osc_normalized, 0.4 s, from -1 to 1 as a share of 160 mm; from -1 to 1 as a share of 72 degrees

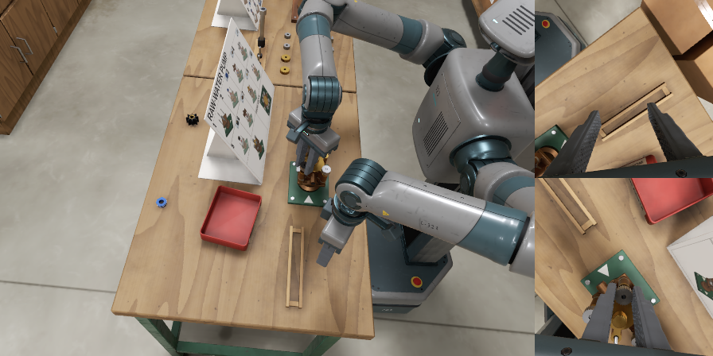R 496 146 135, 0 0 -100, 66 -75 0, 24. L 451 393 171, 0 0 -100, 51 86 0, 69. Base. Camera 630 733 944, -4 -56 -83, -100 -2 6

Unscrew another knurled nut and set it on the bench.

[0.010, -0.059, 0.201, -0.001, 0.000, -0.084, 1.00, 0.000, 0.000, 0.000, 0.000, 0.000, 0.000, -0.07, 0.000, 0.000, 0.000]
